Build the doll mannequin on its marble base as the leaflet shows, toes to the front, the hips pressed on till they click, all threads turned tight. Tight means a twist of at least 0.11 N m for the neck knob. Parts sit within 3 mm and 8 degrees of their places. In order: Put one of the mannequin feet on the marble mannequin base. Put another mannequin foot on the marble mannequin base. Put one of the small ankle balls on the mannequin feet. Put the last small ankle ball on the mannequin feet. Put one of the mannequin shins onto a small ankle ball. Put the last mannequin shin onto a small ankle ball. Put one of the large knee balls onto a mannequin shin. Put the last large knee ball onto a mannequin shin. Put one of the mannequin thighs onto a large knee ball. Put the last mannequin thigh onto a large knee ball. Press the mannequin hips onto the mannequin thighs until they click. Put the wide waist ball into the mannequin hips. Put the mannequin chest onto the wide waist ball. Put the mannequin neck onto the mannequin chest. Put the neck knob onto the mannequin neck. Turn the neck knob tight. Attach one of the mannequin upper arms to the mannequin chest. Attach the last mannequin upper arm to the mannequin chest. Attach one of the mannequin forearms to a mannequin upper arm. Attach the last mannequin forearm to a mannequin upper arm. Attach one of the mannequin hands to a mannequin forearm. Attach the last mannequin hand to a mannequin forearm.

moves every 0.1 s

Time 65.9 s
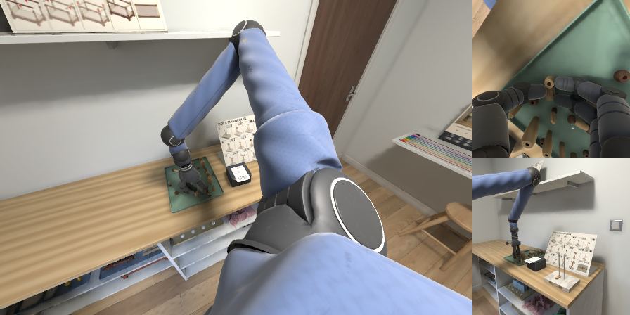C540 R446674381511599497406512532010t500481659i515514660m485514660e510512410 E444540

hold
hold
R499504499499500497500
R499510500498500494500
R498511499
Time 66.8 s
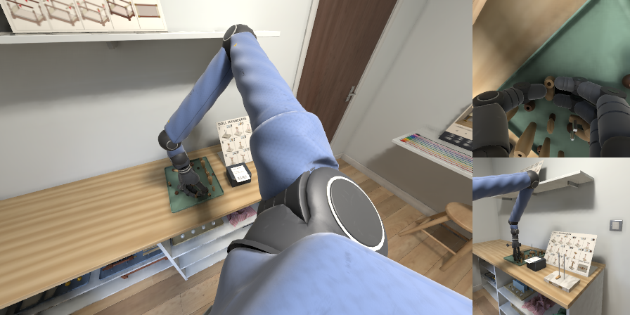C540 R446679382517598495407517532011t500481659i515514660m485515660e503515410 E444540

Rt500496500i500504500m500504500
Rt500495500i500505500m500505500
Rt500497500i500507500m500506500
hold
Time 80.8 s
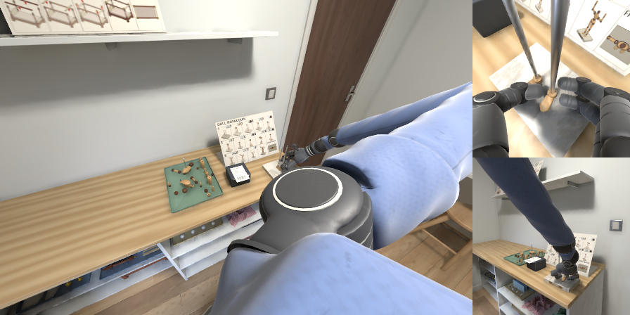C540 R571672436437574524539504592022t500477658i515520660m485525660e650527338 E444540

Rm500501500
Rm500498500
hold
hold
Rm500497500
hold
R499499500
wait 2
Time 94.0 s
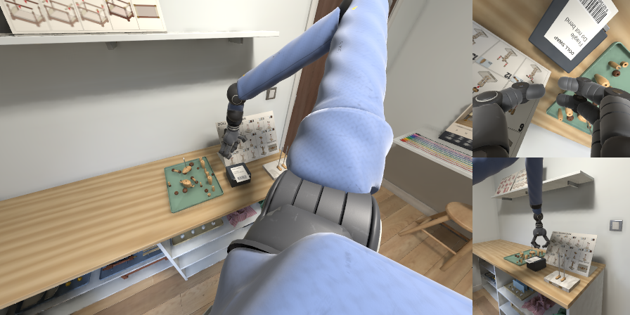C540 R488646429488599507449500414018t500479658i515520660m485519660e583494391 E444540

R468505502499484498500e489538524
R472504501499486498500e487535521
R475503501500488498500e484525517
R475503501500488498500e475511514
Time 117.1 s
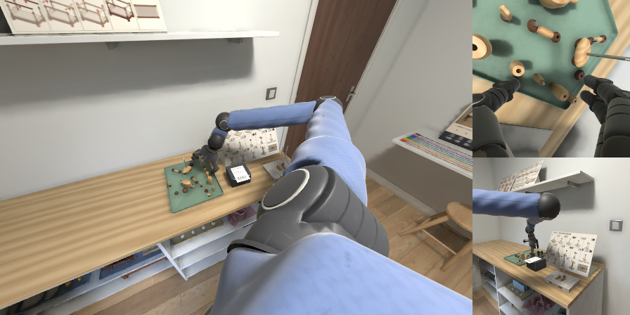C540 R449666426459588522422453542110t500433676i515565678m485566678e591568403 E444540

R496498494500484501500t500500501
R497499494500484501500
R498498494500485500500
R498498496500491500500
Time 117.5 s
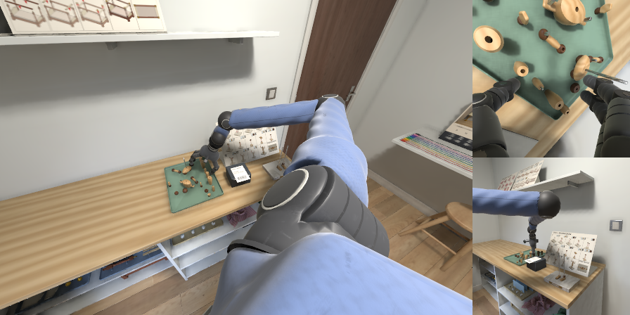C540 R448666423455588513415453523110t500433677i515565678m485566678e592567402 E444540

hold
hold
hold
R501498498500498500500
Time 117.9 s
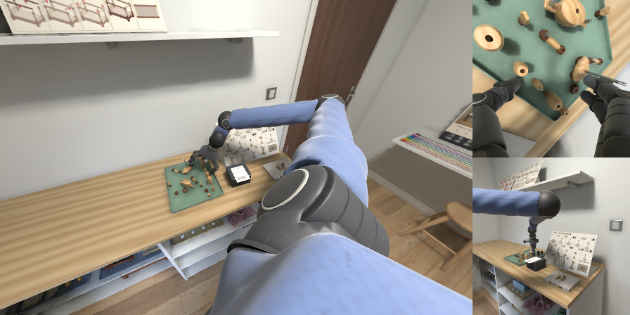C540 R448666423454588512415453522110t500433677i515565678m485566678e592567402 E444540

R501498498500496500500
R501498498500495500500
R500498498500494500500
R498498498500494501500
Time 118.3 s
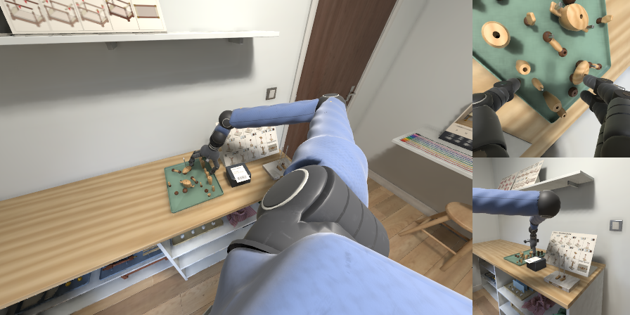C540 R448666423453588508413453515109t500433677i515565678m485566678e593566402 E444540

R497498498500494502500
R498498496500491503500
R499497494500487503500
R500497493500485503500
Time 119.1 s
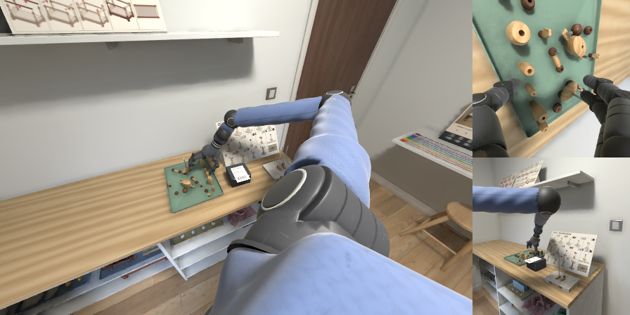C540 R447664418445583487420444480110t500433677i515565678m485566678e595563401 E444540

R501497494499485505500
R500497495498488504500
R498497496498492504500
R496498496
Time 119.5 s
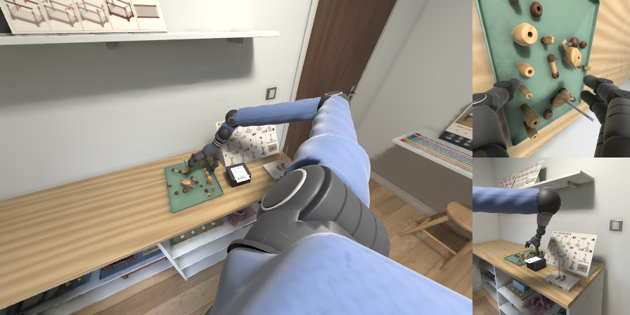C540 R446664417443579476427438470110t500433677i515565678m485566678e595564401 E444540

R495498495
R494498495
R494499496
hold
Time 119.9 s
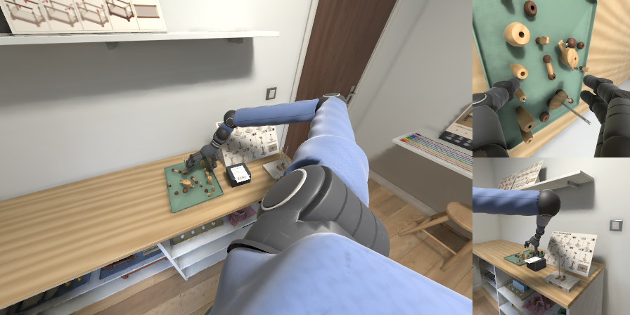C540 R444664415443579476427438470110t500433677i515565678m485566678e594566402 E444540

hold
hold
R497498497500498500500
R495498496500496500500
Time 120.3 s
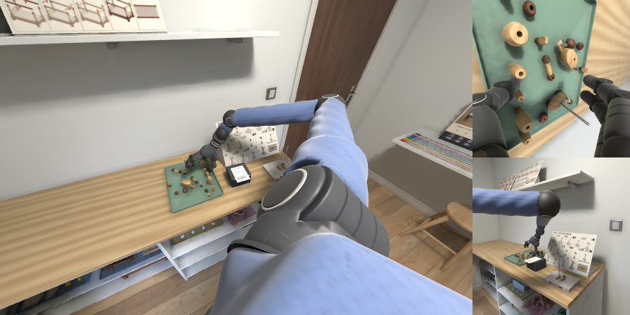C540 R443664415444579475428438468110t500433677i515565678m485566678e593566402 E444540

R493499495500497500500
R492499495
R492498495
R491498495
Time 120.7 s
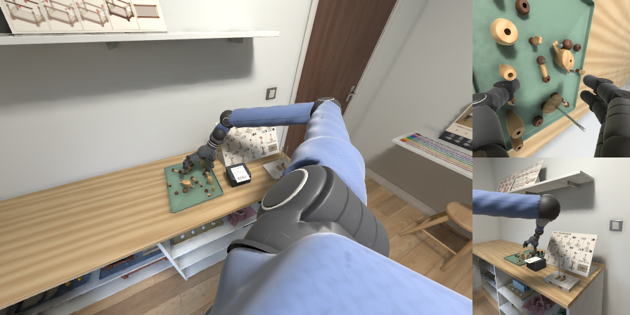C540 R440664413444579474429438467110t500433677i515565678m485566678e590570403 E444540

R491498495
R491498495
R491498495
R492498495
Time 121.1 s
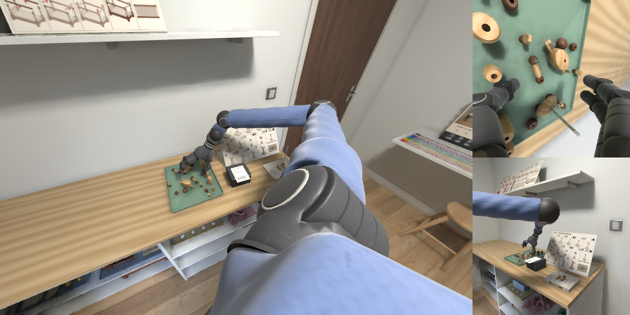C540 R436664412444579474429438467110t500433677i515565678m485566678e588573404 E444540

R494498496
R495499496
R496499497
R498498498
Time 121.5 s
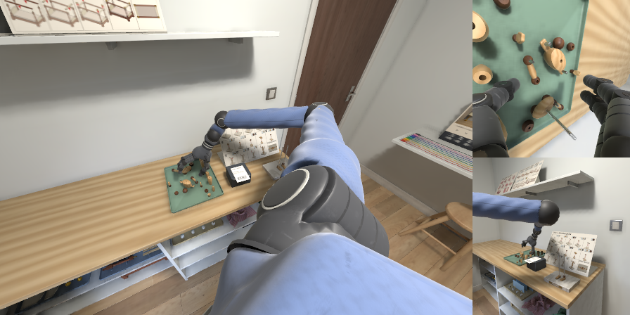C540 R434664411444579474429438467110t500433677i515565678m485566678e586575404 E444540

R500496499
R502493499
R503488499
R503483499
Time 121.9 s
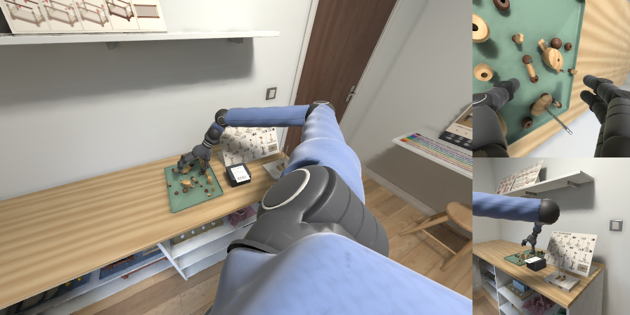C540 R434660411444579474429438467110t500433677i515565678m485566678e587574404 E444540

R502479500
R502478500
R501485499
hold
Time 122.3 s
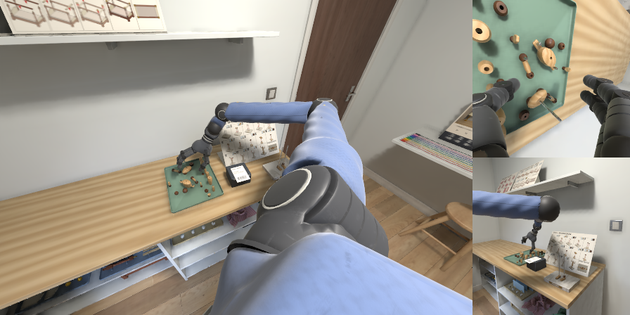C540 R435654411444579474429438467110t500433677i515565678m485566678e588571404 E444540

hold
hold
R506499502502502496500t500504500i500496500m500496500
R512501506504505491500t500512500i500488500m500488500
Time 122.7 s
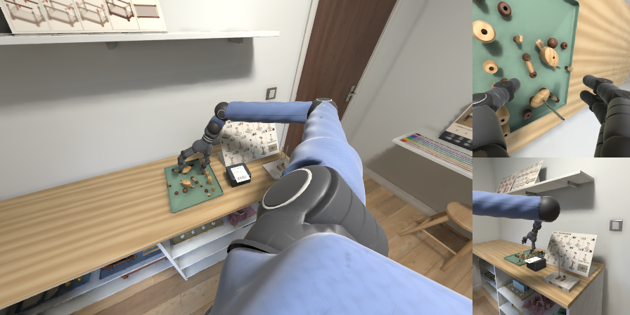C540 R437654412447581477425442468105t500435677i515563678m485564678e588571404 E444540

R515510507506510481500i500488500m500488500
R516519507509514473500t500508500i500488500m500488500e458527514
R510516506508511477500t500504500i500488496m500488497
R504507503505506487500t500504500i500488492m500488492
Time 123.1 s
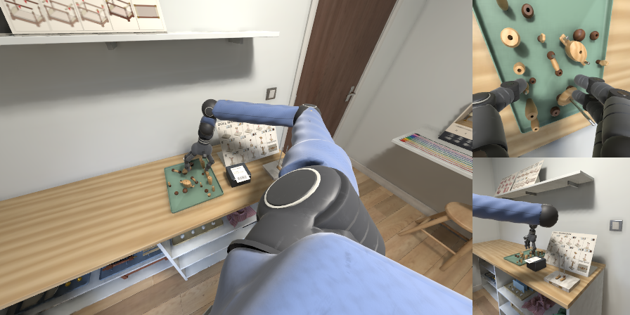C540 R443661416471595492408470477078t500446677i515546676m485547676e576579408 E444540

R504504500503504492500t500505500i500488486m500487487
R504503499502503493500t500510493i500488486m500488485
R502503499501503493500t500512489i500489490m500489490
R501504500501503493500t500512485i500490495m500490495e482499506
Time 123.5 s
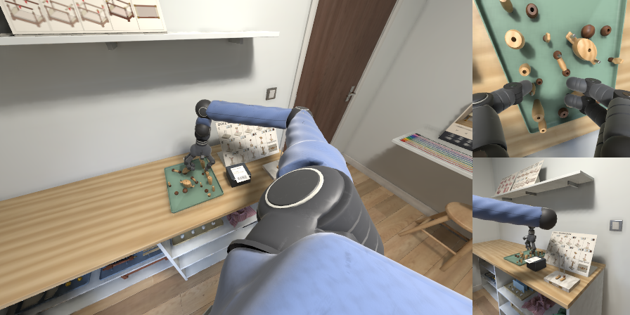C540 R444664417480598495404479481050t500458669i515531661m485531661e569582410 E444540

R501505500502502493500t500512488i500490499m500490499e484489507
R501503500502503494500i500490500m500493500e484485507
R503504500501503494500t500506497i500495500m500495500e486485506
R504504500501503494500t500505499i500496500m500495500e485483506
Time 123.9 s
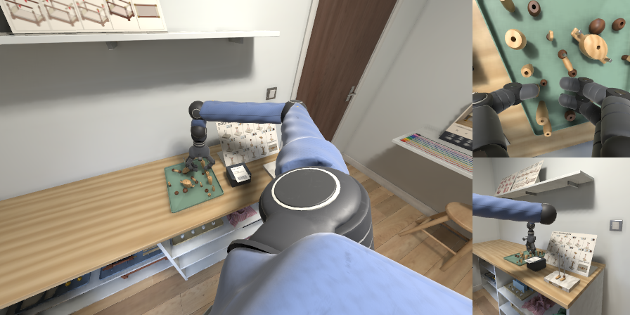C540 R446666418489599498402489485031t500469659i515522660m485523660e562576413 E444540

R503504500501503494500t500505500e483484506
R502504501502503494500t500504500e482484506
R502511501501503494500t500507500e483488505
R503518501501502495500e486497503
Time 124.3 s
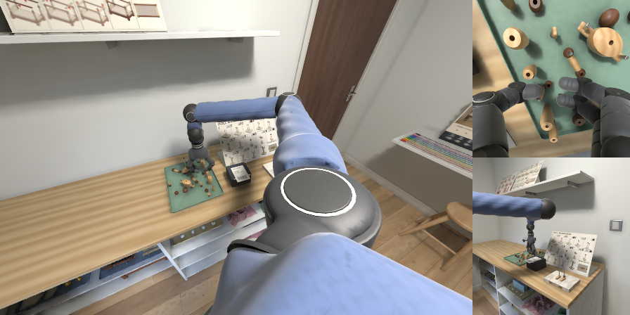C540 R447671419498600499401498489021t500476659i515520660m485520660e555569415 E444540

R503514500501501497500t500501500e492501501
Rt500500499i500498499m500498499e496499501
Rt500502500i500499500m500500499
Rt500502500m500499500
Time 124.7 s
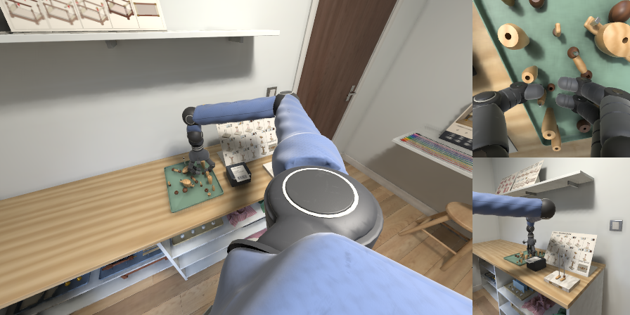C540 R448673419500600500401500490018t500478658i515519660m485519659e553568416 E444540

Ri500501500m500501500
Rt500501500
R499502499m500501500
R499508499e498500500
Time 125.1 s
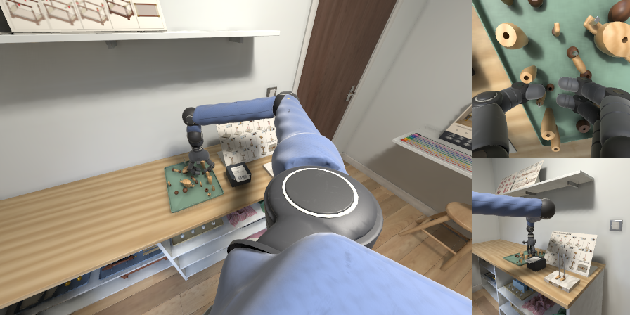C540 R447674419500600500401500490018t500479658i515520660m485519660e553568416 E444540

R500512499e495495501
R500512499e496496501
R500508499e499501500
R501503498
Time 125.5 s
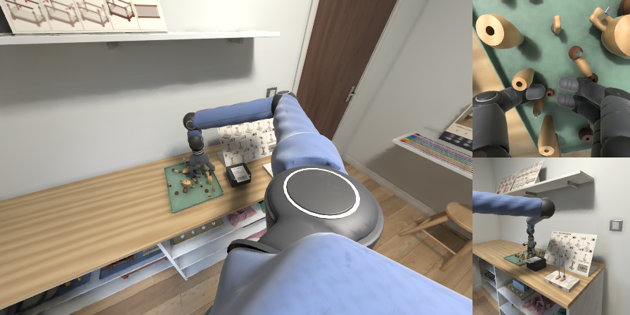C540 R447680419500600500401500490018t500479658i515520660m485520660e551568416 E444540

hold
hold
Rt500505500i500495500m500495500
hold
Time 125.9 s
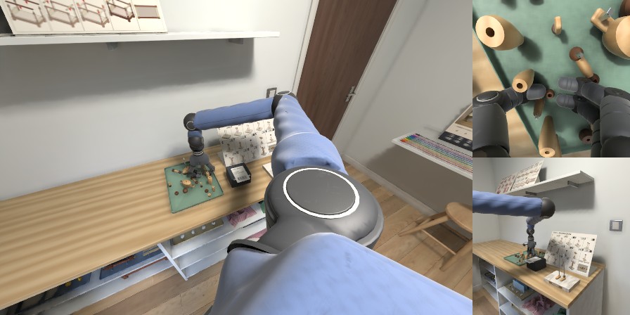C540 R447681419500600500401500490013t500481658i515518660m485518660e551568416 E444540

hold
Rt500503500i500495500m500495500
Rt500503500i500495500
Rt500498500m500501500
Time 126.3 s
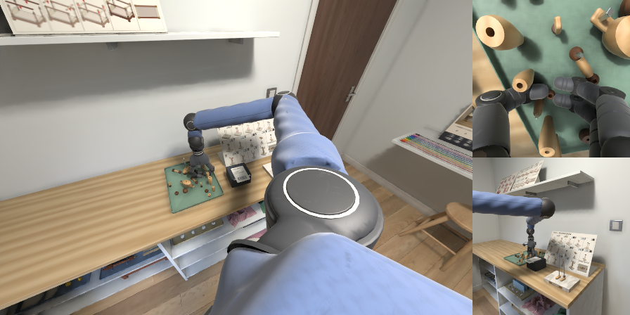C540 R447681419500600500401500490006t500484659i515512660m485514660e551568416 E444540

Ri500495500m500501500
Ri500495501
Rt500503499i500500499m500498499
Rt500504499i500501499m500497499
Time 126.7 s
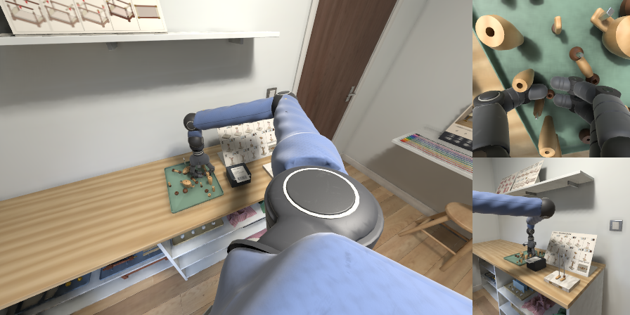C540 R447681419500600500401500490005t500484658i515508660m485514660e552568416 E444540

Rt500506500i500499500m500495500
Rt500501500i500499501m500499500
Rt500502499i500498500m500498499
hold
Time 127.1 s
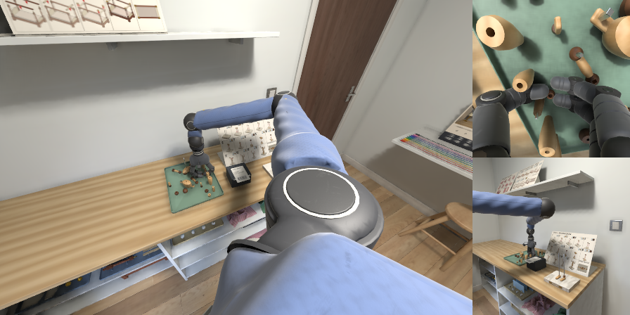C540 R447681419500600500401500490004t500485659i515508660m485514660e551568416 E444540

Rt500503498i500497499m500497498
Rm500497499
hold
hold
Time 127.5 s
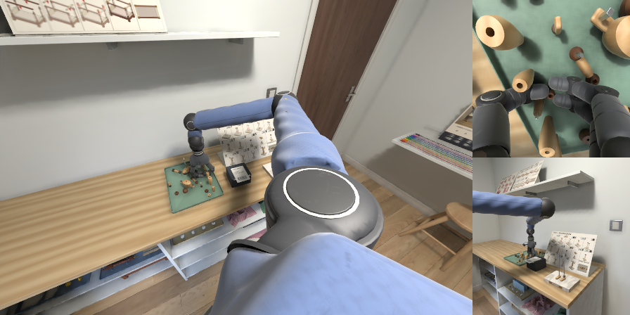C540 R447681419500600500401500490002t500485659i515505659m485514660e552568416 E444540

Rt500502499m500498499
Rt500501500m500499500
Rt500498500i500502500m500501500
Rt500497500i500504500m500503500
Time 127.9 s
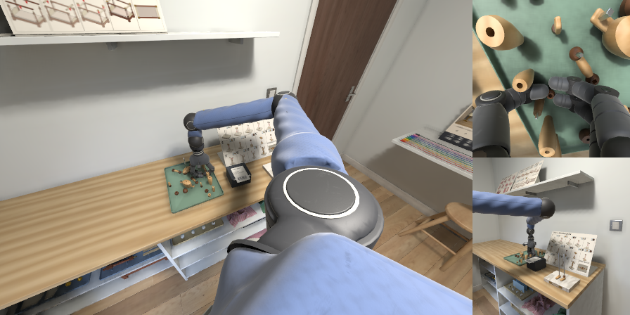C540 R447681419500600500401500490004t500484659i515506659m485515660e552568416 E444540

Rt500495500i500505500m500504500
Rt500496500i500505500m500504500
Rt500499500i500508501m500501500
Ri500507501
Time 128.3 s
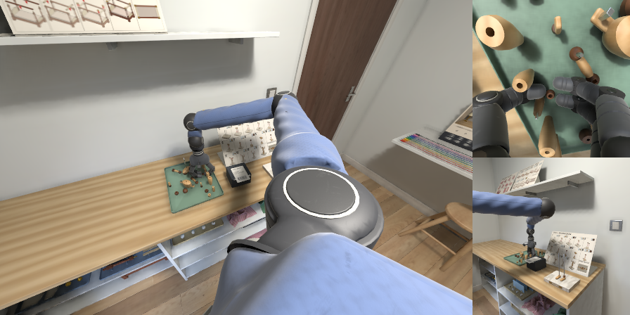C540 R447681419500600500401500490013t500480659i515513659m485518660e552568416 E444540

hold
hold
R500498499i500501500
R500498500i500501500
Rt500506500i500495500m500495500
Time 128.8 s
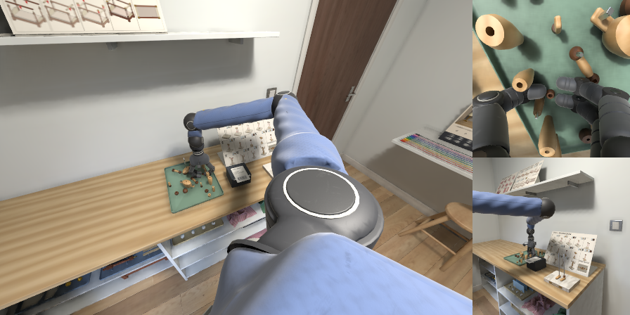C540 R447681419500600500401500490014t500481659i515517660m485518660e551568416 E444540

Ri500495500
Ri500495500m500495500
Rt500499500i500495500m500500499
Rt500499499i500495500m500500499
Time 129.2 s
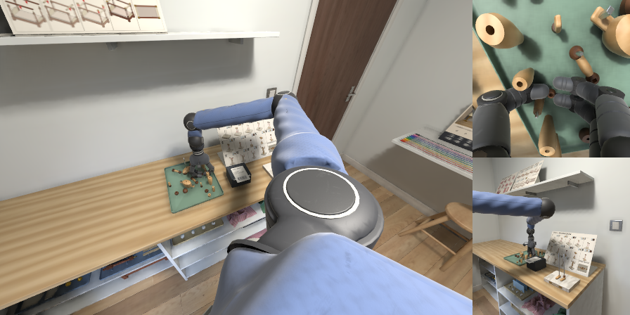C540 R447681419500600500401500490005t500485660i515511660m485515661e551568416 E444540

Rt500500499i500500499m500498499
Rt500503498i500500499m500497499
R500498499
hold
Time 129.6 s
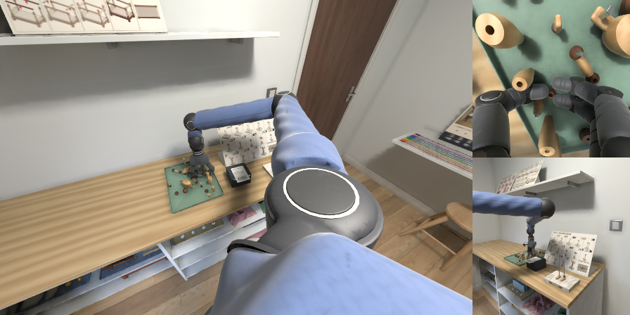C540 R447681419500600500401500490005t500485659i515510659m485514660e551568416 E444540

Rm500497499
hold
hold
R500487499e499490501
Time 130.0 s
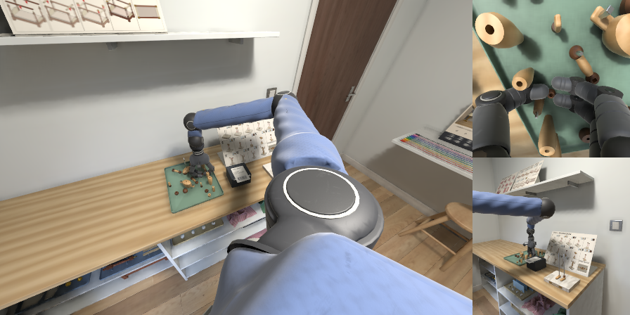C540 R447681419500600500401500490005t500485659i515510659m485515660e551568416 E444540

R500475500e502482501
R501465505e504485500
R505463513e508486499
R512475526e509483499
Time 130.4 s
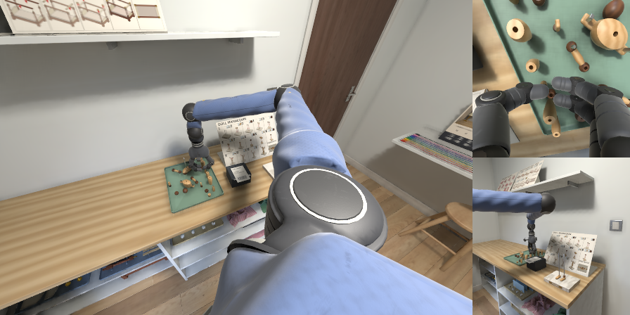C540 R447669421499600500401499490005t500485659i515510659m485515660e554560416 E444540

R519489536e512481498
R530492533500501500500e523487495
R540489522500502500500e535498492
R546485511500502500500e540500488
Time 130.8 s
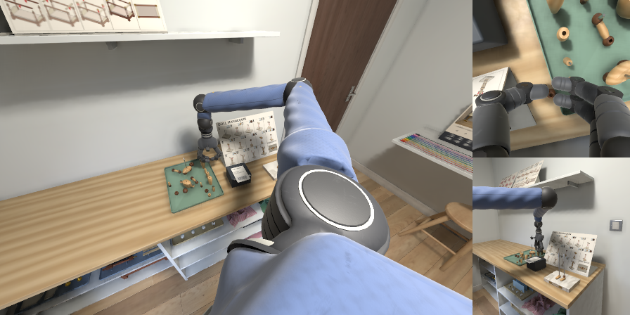C540 R461663436499600499400499491005t500485659i515510659m485515660e565555413 E444540

R547484505500503500500
R547484503500503499500
R544485503500503499500
R529490502
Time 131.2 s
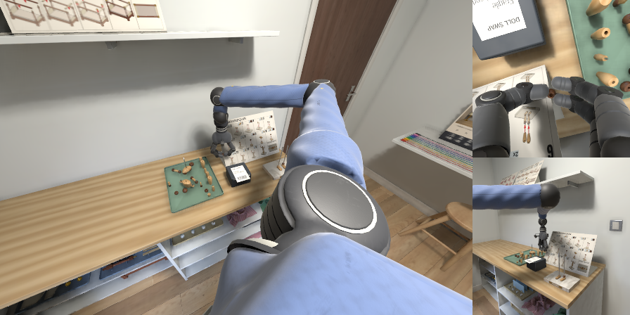C540 R481656439499600499400499495005t500485659i515510659m485515661e583555407 E444540

R513495500500501499500e509499496
R505497499500501499500e504496498
R504497499e503497499
R506496499e505499498
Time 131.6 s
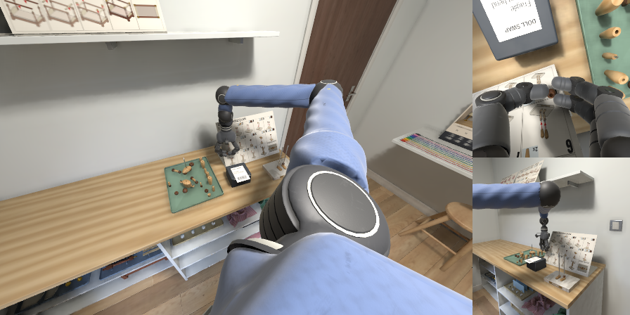C540 R485655439499600499400499497005t500485659i515510659m485515661e587554405 E444540

R507496499e505498497
R506496500500501500500e505498498
R506496499e504499498
R506497499e504499497
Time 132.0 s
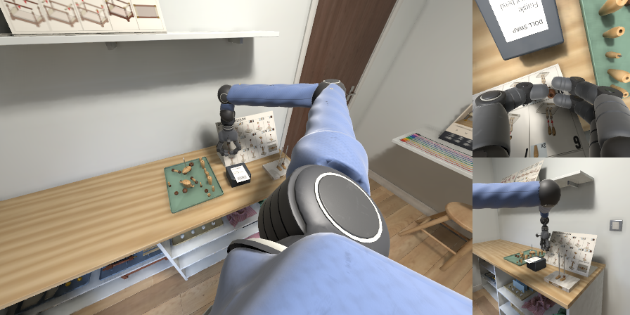C540 R488654439499600499400499498005t500485659i515510659m485515661e589554404 E444540

R506497499e504499497
R506496499500501500500e504499497
R506496499e504499497
R506497499
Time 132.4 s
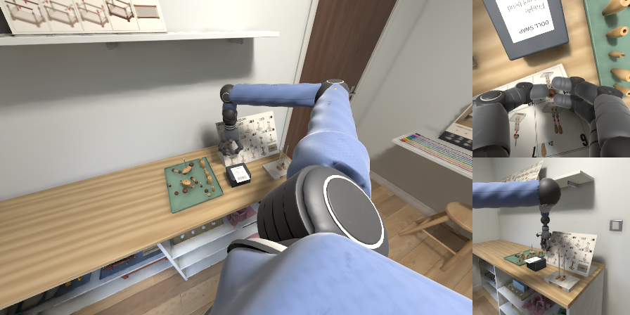C540 R490654440499600499400499498005t500485659i515510659m485515661e591554403 E444540

R506497499
R506497499
R505496499501501500500
R505497499
